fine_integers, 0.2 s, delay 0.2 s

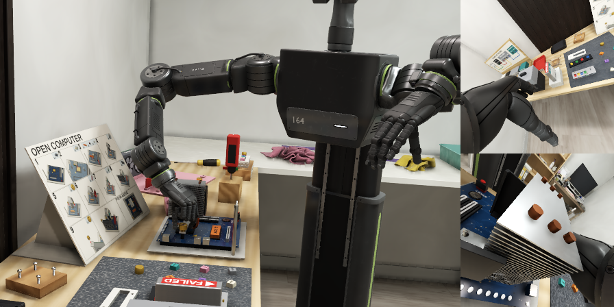R 345 -255 62, 0 1 -100, -28 96 0, 10, tips 0 23 105, 25 55 106, 5 37 62, -8 34 55, -18 34 50. L 494 294 351, 0 0 -100, -87 50 0, 81, tips 13 10 103, 18 -89 104, 3 -90 105, -11 -90 102, -24 -88 86. Base. Camera 1341 517 513, -82 -53 -20, -55 83 6
34522,-25524,6239,-4396,31061,81,1030,-11,2326,10541,2504,5537,10569,528,3696,6154,-799,3384,5527,-1773,3393,4967,49373,29426,35091,-15696,27209,-47,8060,1266,1036,10330,1774,-8905,10425,334,-8955,10524,-1054,-9009,10211,-2367,-8788,8574,0,0,0

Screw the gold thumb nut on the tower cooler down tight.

34529,-25513,6245,-4396,31058,82,0,1179,4376,10267,1839,3492,9981,526,3690,6156,-803,3318,5502,-1759,3392,4971,49378,29424,35088,-15694,27209,-54,8060,1266,1036,10330,1774,-8905,10425,334,-8955,10524,-1054,-9009,10211,-2367,-8788,8574,-9,-8,-1
